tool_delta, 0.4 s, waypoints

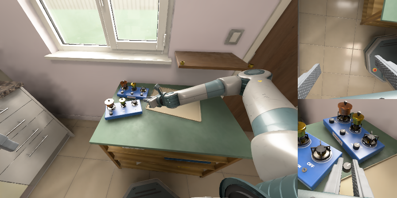R -17 498 521, -52 58 63, 77 0 64, 20. L -505 328 113, 0 100 0, 99 0 17, 128. Base. Head -10 43. Camera 1353, 0 69 73, 100 0 0

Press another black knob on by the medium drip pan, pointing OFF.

R499409490530501480480 L500500500500500500500 B500500500
